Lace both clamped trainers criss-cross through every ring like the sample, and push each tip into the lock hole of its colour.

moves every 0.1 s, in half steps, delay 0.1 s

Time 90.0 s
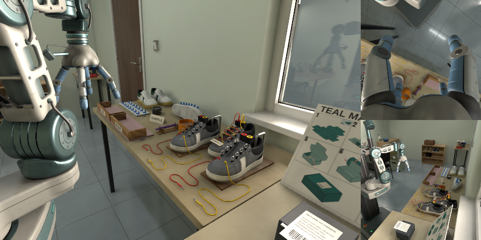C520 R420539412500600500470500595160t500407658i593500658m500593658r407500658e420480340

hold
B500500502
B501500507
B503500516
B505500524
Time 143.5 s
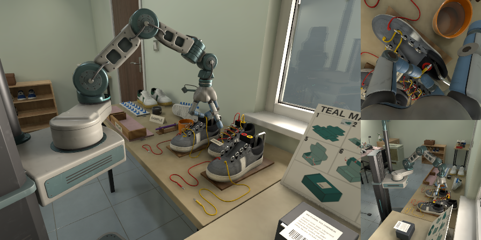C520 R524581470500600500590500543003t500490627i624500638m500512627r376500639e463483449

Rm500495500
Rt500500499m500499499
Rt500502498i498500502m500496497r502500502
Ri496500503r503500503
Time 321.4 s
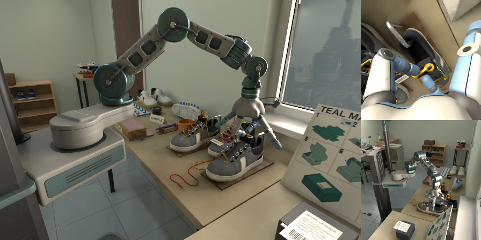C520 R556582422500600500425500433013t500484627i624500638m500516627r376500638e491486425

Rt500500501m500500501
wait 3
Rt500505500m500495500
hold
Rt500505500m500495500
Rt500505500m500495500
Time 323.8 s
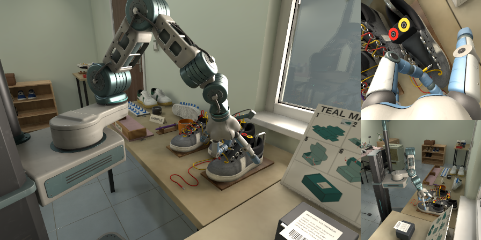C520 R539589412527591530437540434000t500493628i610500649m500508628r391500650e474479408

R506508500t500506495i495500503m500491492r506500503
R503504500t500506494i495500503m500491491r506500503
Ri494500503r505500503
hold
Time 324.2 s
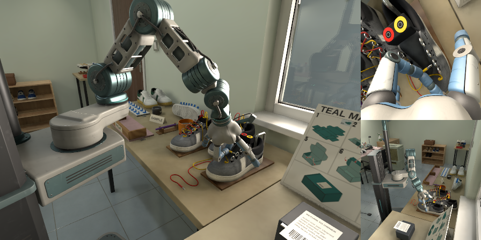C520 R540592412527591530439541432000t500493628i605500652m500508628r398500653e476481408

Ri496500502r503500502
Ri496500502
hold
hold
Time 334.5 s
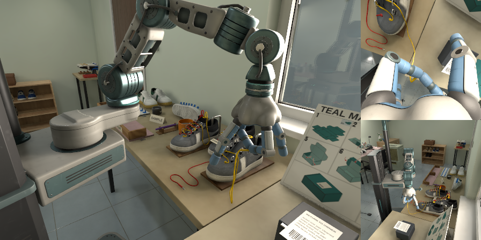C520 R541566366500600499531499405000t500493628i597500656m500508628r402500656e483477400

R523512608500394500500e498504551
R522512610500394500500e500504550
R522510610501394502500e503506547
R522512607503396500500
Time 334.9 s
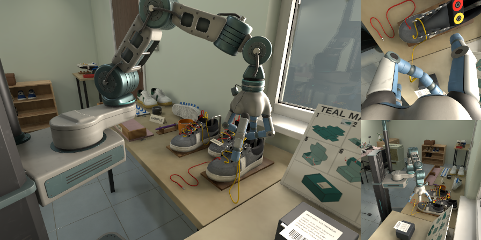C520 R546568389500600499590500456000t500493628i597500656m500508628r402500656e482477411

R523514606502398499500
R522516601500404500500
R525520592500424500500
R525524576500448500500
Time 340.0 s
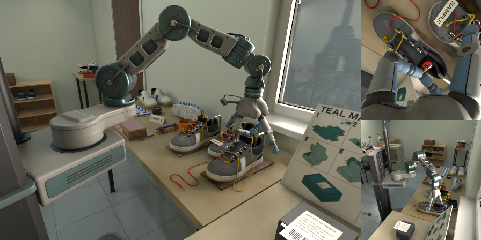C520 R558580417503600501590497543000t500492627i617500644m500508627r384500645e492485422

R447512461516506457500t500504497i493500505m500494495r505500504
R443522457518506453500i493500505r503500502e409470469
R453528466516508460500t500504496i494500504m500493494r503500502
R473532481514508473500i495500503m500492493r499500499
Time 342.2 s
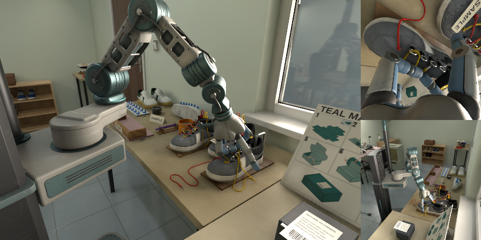C520 R548590410540590514585457531000t500492627i598500656m500508628r402500656e474479414

R499500517495486497500
R499500517493482495500
R497500518493480495500
R497500518495480497500
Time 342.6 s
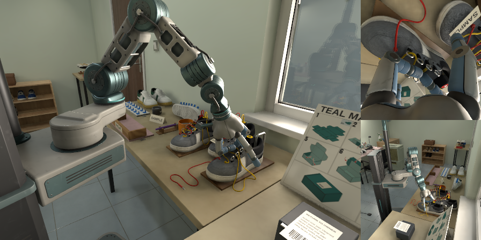C520 R547590413541590515580456542000t500492627i598500656m500508628r402500656e473479415

R496500517495482497500
R495502512496486498500
R497502505499492498500
hold
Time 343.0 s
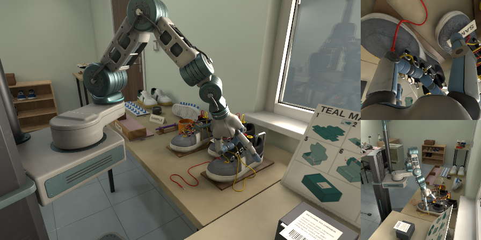C520 R547590416541590517574456552000t500492627i598500656m500508628r402500656e473479416

hold
hold
hold
hold
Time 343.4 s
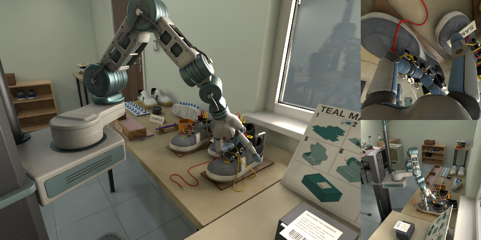C520 R547590416541589517573456552000t500492627i598500656m500508628r402500656e473479416

Rt500504497m500494494
Rt500501500m500499499
Rt500498500m500502500
Rt500496500m500504500
Rt500493500i503500498m500507500r497500498
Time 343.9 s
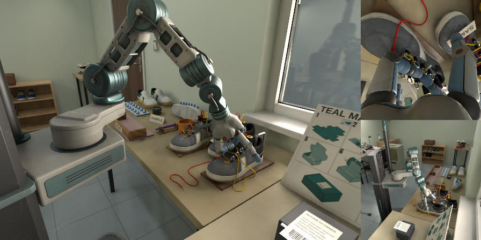C520 R547590416541589517573456552000t500492628i598500656m500509628r402500656e473479416

Rt500493500i514500492m500509500r485500492
Ri515500491m500509501r485500491
Ri515500491m500508502r485500491
R498498504i513500490m500506502r491500493
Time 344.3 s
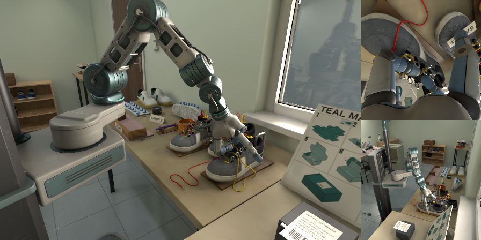C520 R546590416541589517573456552010t500485628i605500652m500514626r394500652e473479416

R497490503i511500491r493500495
R493482501t500501499i508500493m500501501r491500492
R489474499t500503498i502500498m500496498r495500496
R487476500503500503500t500505496i497500503m500492494r501500500
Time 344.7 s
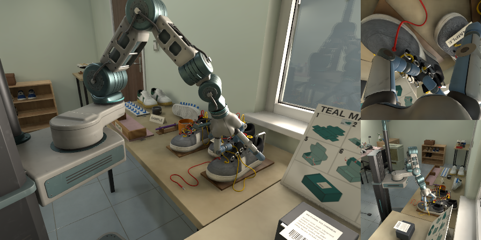C520 R546588416541589518573456553017t500484627i622500640m500520627r381500643e471478416

R485488510506500508500t500505496i493500506m500491493r506500505
R487502519509500511500t500497502i502500498m500500502r497500497
R492514522508500509500
R500520516
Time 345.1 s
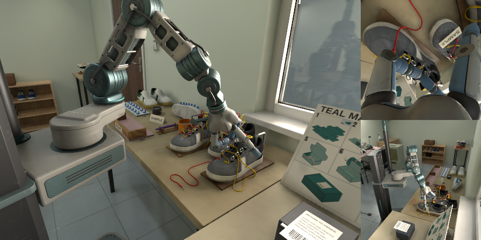C520 R542585418537590521575457551005t500488624i619500643m500512622r382500643e469476416

R505522512501498502500
R508520506m500501501
R505516503
R504510502
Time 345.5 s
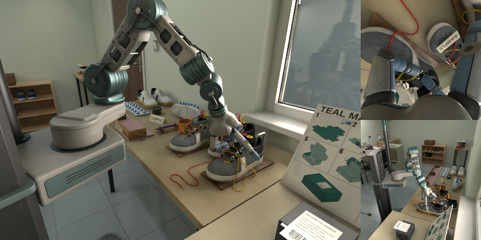C520 R543590421535591523575458551013t500484627i623500638m500516627r376500638e473478416

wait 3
R500500500
hold
hold
Rt500505500m500495500
hold
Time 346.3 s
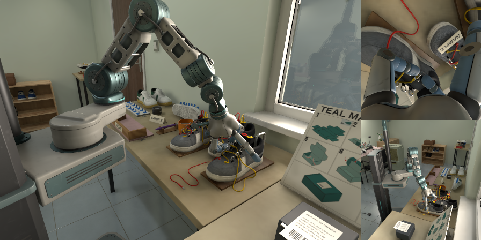C520 R544591421535591523575458551013t500484627i624500638m500516627r376500638e474479416

Rt500505500m500495500
Rt500505500m500495500
Rt500505500m500495500
Rt500505500m500495500
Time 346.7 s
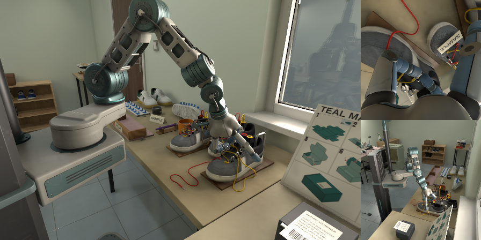C520 R544591421535591523575458551002t500490628i624500638m500510627r376500638e474479416

Rt500502498i499500501m500497497r501500501
Ri496500503m500497497r504500504
R498500501t500503497i494500505m500495496r506500505
R495500507i493500505r507500506
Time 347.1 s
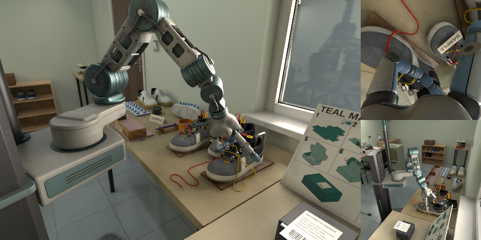C520 R544591421535591523575458551000t500492627i623500639m500508627r377500639e474479416

R492498512t500504497i494500505m500495496r507500505
R485496520i493500505m500494495r507500505
R482488525t500504496i493500505r507500505
R482472525i493500505r507500505
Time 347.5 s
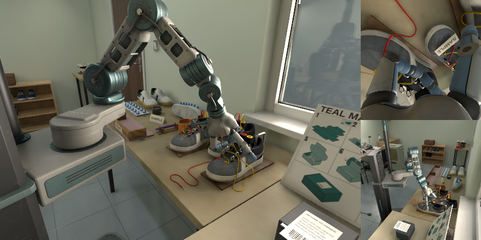C520 R542591424535591523575458551000t500493628i615500645m500508628r385500646e472478417

R482454523498500501500i493500505r507500505
R473442518492498506500i493500504r507500504
R458438515485496510500t500505496i493500504m500493493r507500504
R432438515473494518500t500506495i493500504m500491492r506500503
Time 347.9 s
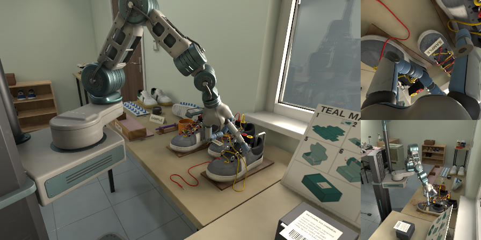C520 R537582428534592521576460552000t500493628i607500651m500508628r393500651e464473422

R411442515467490523500t500506494i493500503m500491491r506500503
R393448519471486524500t500507494i496500502m500490491
R382458521480484522500i499500501m500490490r502500501
R373468526487484519500t500507493i501500499m500489489
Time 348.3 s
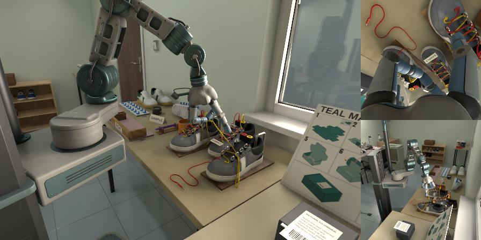C520 R519570431520598504576482563000t500493628i599500655m500508628r400500655e446466431

R365474529494482518500i502500499r499500499
R363474529497482518500t500508493i501500499m500488488
R367474528499482517500t500508492
R377476528499486514500i499500501m500487487r501500501
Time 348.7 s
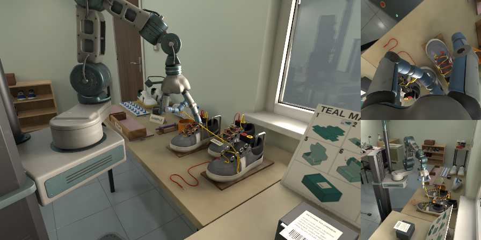C520 R491563437508600500568494573000t500493628i600500654m500508628r400500654e423462433

R394476526499488511500
R417476520499494508500
R440478516i498500501r502500501
R461484512
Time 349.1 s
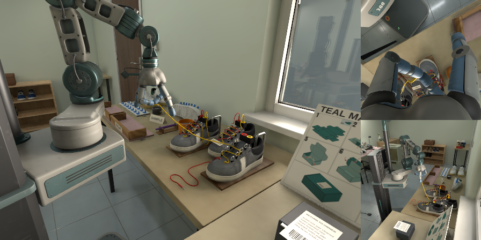C520 R468558442501600500562499578000t500493628i599500655m500508628r401500655e403462431

R475490508
Rt500506495i498500501m500491491r502500501
Rt500504497m500493494
Rt500504496
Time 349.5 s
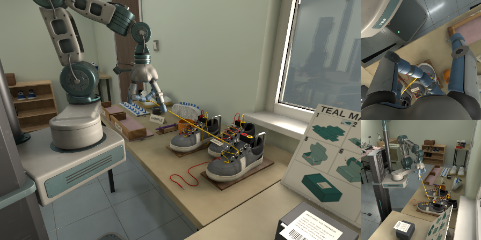C520 R462556444500600500562500578000t500493628i598500656m500508628r402500656e397463429

hold
hold
Ri500500499r499500500
hold
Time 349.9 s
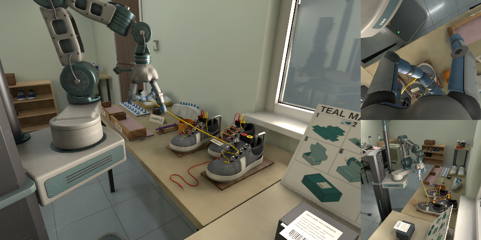C520 R462556444500600500562500578000t500493628i597500656m500508628r404500656e397463429

hold
Ri501500500r500500499
R506500498r499500499
R520500493r500500499
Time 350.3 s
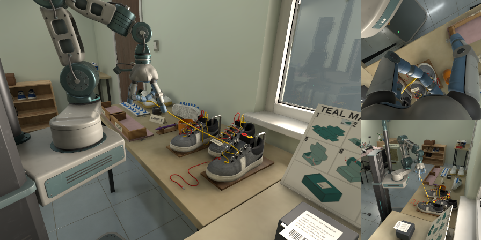C520 R462556444500600500562500578000t500493628i597500656m500508628r403500656e397463429

R545500485500504500500
R570502478500512500500
R587504474500532500500
R591510471500560500500
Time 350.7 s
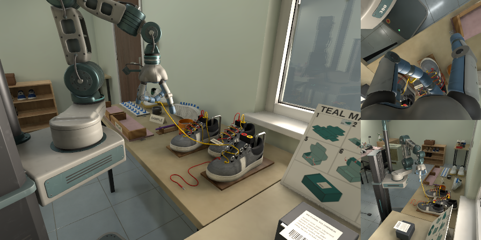C520 R473556441500600500568500574000t500493628i597500656m500508628r403500655e406462432

R589514472500584500500t500505496m500493493
R586516472499598498500t500505495m500492492
R585518473500604497500t500506494m500490491
R582518473500606497500t500507493m500489489
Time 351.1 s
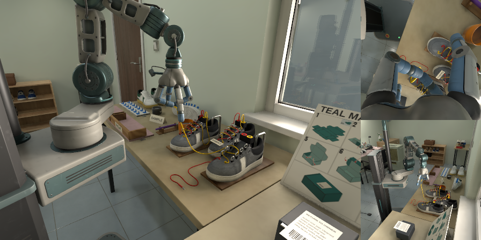C520 R492559434499600499598501519000t500493628i597500656m500508628r403500655e426462433

R582516473500608497500t500508493m500488488
R585516473500606497500t500508492m500487487e580522493
R585518473502606499500
R582518473502606499500
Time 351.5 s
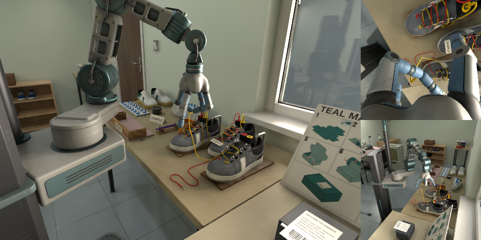C520 R510563429500600500582500443000t500493628i597500656m500508628r403500655e444465432

R585518473499606498500
R583518475499606498500
R583516475500608497500
R582516473500608497500
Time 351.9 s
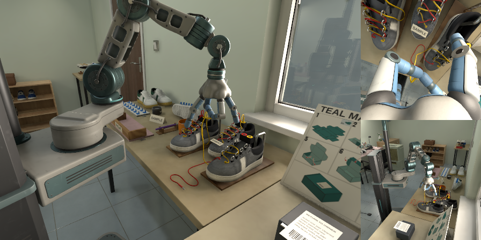C520 R528567423499600499517500401000t500493628i597500656m500508628r403500655e462470429

R582518473500604497500
R582518476500600497500
R580520480500588497500
R573524488502564499500
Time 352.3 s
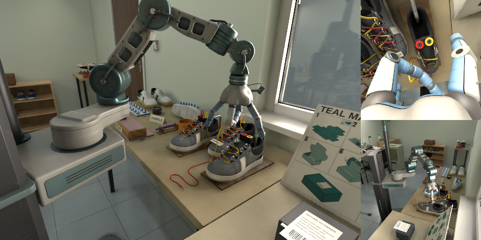C520 R546570418500600499444499417000t500493628i597500656m500508628r403500655e478477425

R563528497502538499500
R552532503500516497500e544540497
R536530506499504498500
R519526505
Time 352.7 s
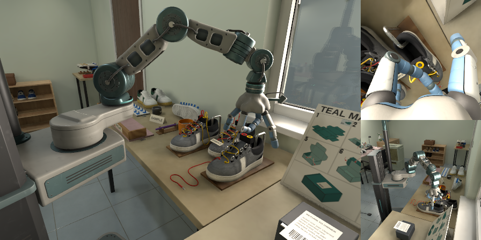C520 R559577417500600500425500434000t500493628i597500656m500508628r403500655e491486423

R508520501m500488488r500500501
R503514500t500505495i499500500m500491492r501500501
Rt500504496m500493494
R500502500
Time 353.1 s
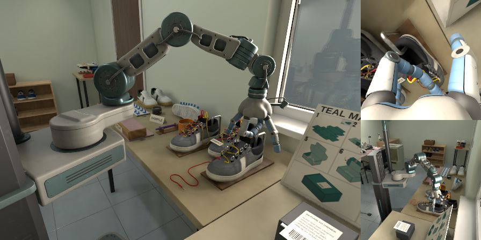C520 R561581417500600500425499434000t500493628i597500656m500508628r403500656e494489423

hold
Ri501500500
Rr499500500
Rt500502498i512500494m500496496r487500493
Rt500500499i517500490m500499499r483500490
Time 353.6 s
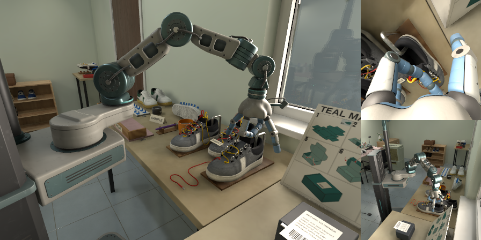C520 R561581417500600500425500433000t500493628i598500656m500508628r403500656e494489423

Rt500491500i517500489m500508500r480500487
Rt500492500i515500489m500508500r486500490
Ri511500492r489500492
Rt500498500m500503499r493500494
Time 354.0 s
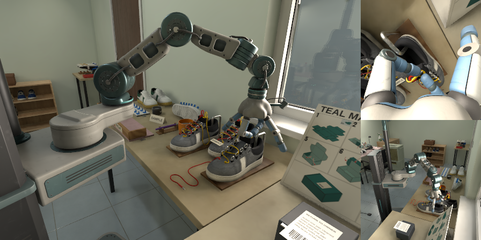C520 R561581417500600500425500433009t500485628i617500644m500514628r382500643e494489423

Ri505500496
Rr498500498
R495500504
R488502513i501500499
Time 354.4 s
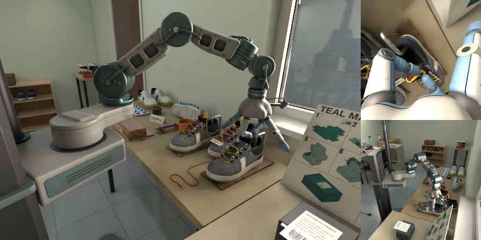C520 R561581417500600500425500434012t500484628i623500639m500516627r376500639e494489423

R481502521
R480502522
R483502517
hold
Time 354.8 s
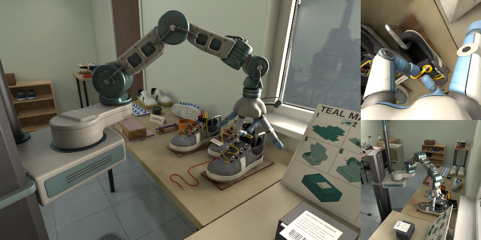C520 R557581421500600500425500433012t500484628i624500638m500516627r376500639e491488425

hold
hold
hold
hold
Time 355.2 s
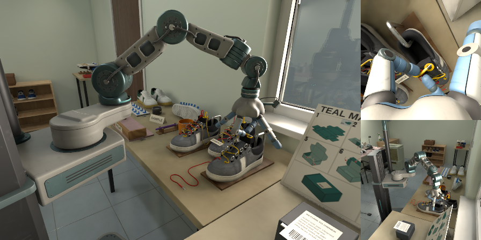C520 R556581422500600500425500434012t500484627i624500638m500516627r376500639e490487426

hold
hold
hold
hold
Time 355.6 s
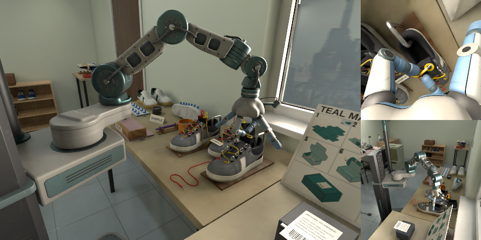C520 R556581422500600500425500433012t500484627i624500638m500516627r376500639e490487426

hold
hold
hold
Rt500499500
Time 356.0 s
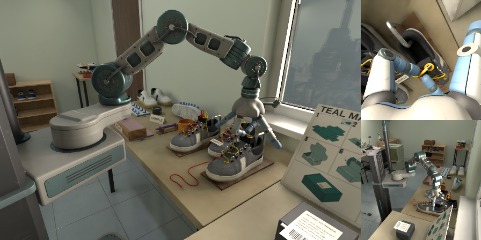C520 R556581422500600500425500433012t500484627i624500638m500516627r376500639e490487426

Rt500502500m500498500
Rt500505500m500495500
hold
Rt500505500m500495500
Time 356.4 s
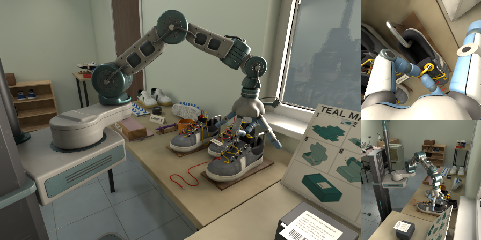C520 R556581422500600500425500433006t500487628i624500638m500513627r376500639e490487426

Rt500505500m500495500
Rt500505500m500495500
Rt500500499m500499499
Rt500501498i499500501m500498497r501500501
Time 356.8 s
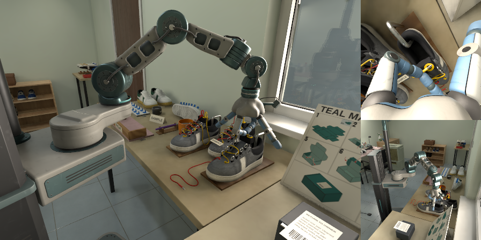C520 R556581422500600500425500433000t500492628i624500638m500509628r376500639e490487426

Rt500503498i497500503m500496497r503500503
R500496500i496500503r504500503
R498490501502500499500i496500503m500496498r504500503
R492488496508498494500t500503497i496500503m500495496r504500503
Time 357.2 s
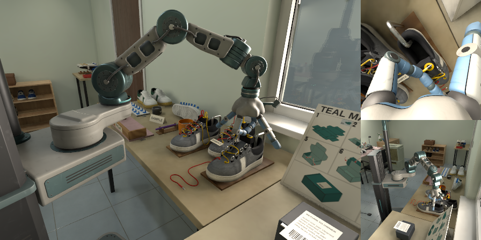C520 R556581422500600500425500433000t500493628i620500641m500508628r380500641e490487426

R483488489517496486500i493500505r507500505
R469496482529494473500m500494494
R458506478539494462500t500504496i494500505r506500505
R458514481545492457500i495500504m500493494r505500504
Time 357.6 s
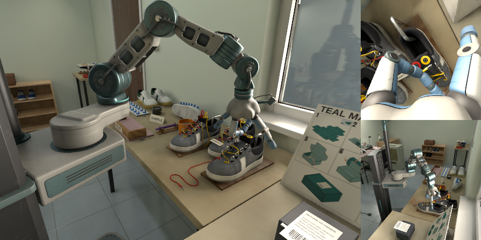C520 R552580420514598515429521432000t500493628i614500646m500508628r386500646e483482421

R467520486546490456500i493500504r507500504
R485526494541490458500
R501528502531492466500t500505495i495500503m500492493r505500503e507544437
R508526504520494478500i495500503m500491492r506500503e512542456
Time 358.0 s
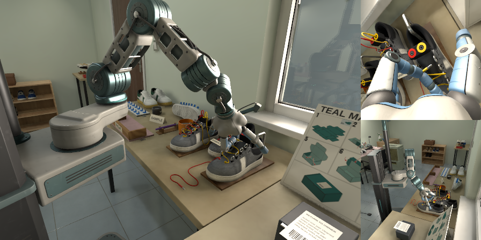C520 R547584418540581544446559440000t500493628i607500650m500508628r393500650e475481406

R507518502509494489500
R504510499t500506494i494500503r506500503
hold
Ri495500503r504500502
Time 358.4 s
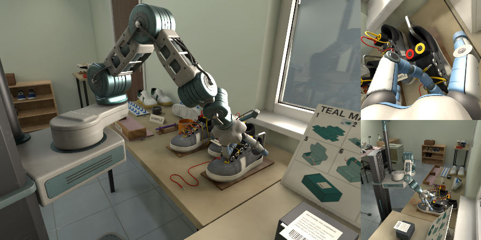C520 R549587419544575550452567442000t500493628i602500654m500508628r399500654e477487400

hold
hold
R505500496503506500500
R509498492504510502500
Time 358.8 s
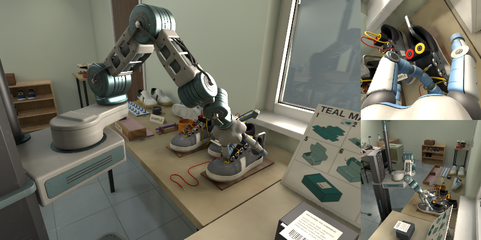C520 R549587419544575550452567443000t500493628i598500656m500508628r402500655e477487400

R514498491505514503500
R518498490505518503500
R517500489509526505500
R515500487511532507500
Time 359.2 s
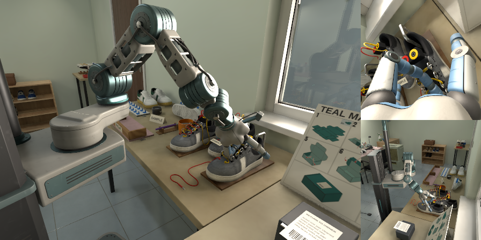C520 R552586416548574548444568452000t500493628i598500656m500508628r402500655e478488400

R514498488509532505500
R512500493507526505500
R506500498505516503500
R502500499
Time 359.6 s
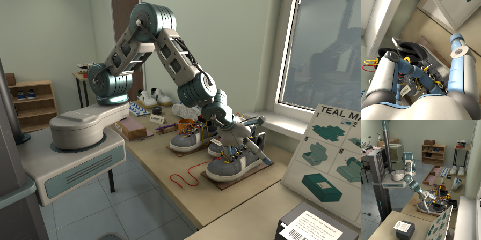C520 R555586414554573542433568470000t500493628i598500656m500508628r402500655e478487400

hold
hold
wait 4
Rt500502496i508500496m500496494r493500497
Rt500495499i515500491m500503498r483500490
